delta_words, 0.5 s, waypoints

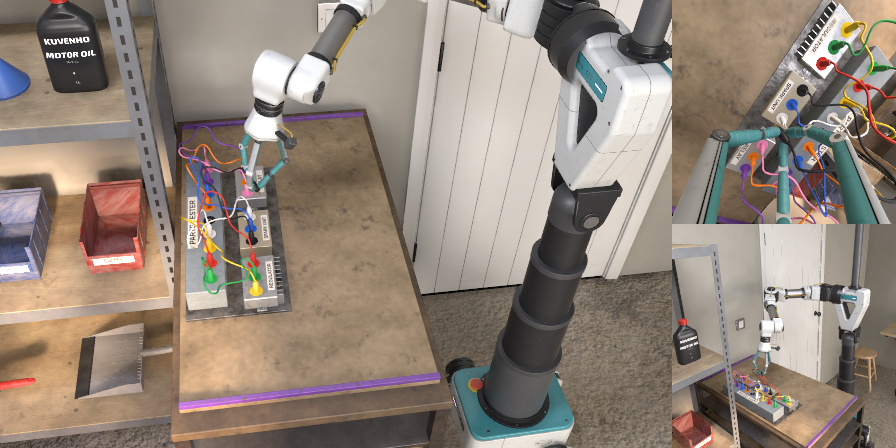R -167 1079 1233, -20 98 -4, -95 -20 -24, 9, tips 0 -13 198, 8 4 198, -10 4 198. Base. Camera 1229, 1 70 72, 100 -2 0

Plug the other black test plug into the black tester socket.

R left 98 down 11 near 40 tipnear 3 cw 6 tipleft 14 close 3t500509497i480493491m521493492
